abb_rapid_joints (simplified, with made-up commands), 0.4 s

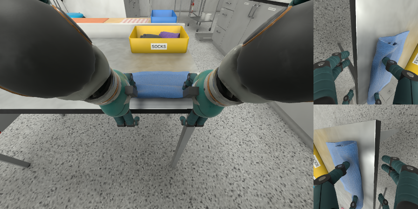R joints 96 39 -120 125 25 -65 -47, 405 -87 803, 56 10 -82, -83 0 -56, 76, tips 0 -47 146, 12 46 147, -12 46 147. L joints 98 35 -121 122 29 -63 -45, 405 70 801, 54 -10 -84, 84 0 54, 77, tips 0 48 145, 12 -46 147, -12 -46 147. Torso joints 483. Base. Head 0 48. Camera 187 0 1037, 67 0 -74, 0 -100 0
T_ROB_R: MoveAbsJ [95.7,38.7,-120.0,124.6,25.3,-65.4,-47.2], v10, fine, tool0;
T_ROB_R: g_MoveTo 75.7;
T_ROB_R: Set_thumb [0.0,-47.1,145.7];
T_ROB_R: Set_index [11.5,45.6,146.7];
T_ROB_R: Set_middle [-11.5,45.8,146.7];
T_ROB_L: MoveAbsJ [98.5,34.8,-121.1,122.4,28.6,-63.2,-45.0], v10, fine, tool0;
T_ROB_L: g_MoveTo 76.6;
T_ROB_L: Set_thumb [0.0,47.9,145.1];
T_ROB_L: Set_index [11.5,-45.8,146.7];
T_ROB_L: Set_middle [-11.5,-45.8,146.5];
Set_torso [482.9];
Set_base [0.0,0.0,0.0];
Set_head [0.0,47.9];

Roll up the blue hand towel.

T_ROB_R: MoveAbsJ [94.0,37.8,-120.5,126.6,21.0,-70.5,-44.8], v30, fine, tool0;
T_ROB_R: g_MoveTo 65.7;
T_ROB_R: Set_thumb [0.0,-42.1,145.7];
T_ROB_R: Set_index [11.5,40.6,146.7];
T_ROB_R: Set_middle [-11.5,40.8,146.7];
T_ROB_L: MoveAbsJ [97.0,33.8,-121.5,124.4,24.8,-68.2,-42.3], v30, fine, tool0;
T_ROB_L: g_MoveTo 66.9;
T_ROB_L: Set_thumb [0.0,42.6,145.4];
T_ROB_L: Set_index [11.5,-40.8,146.7];
T_ROB_L: Set_middle [-11.5,-40.8,146.5];
Set_base [-0.1,0.0,0.0];
Set_head [-0.1,47.9];
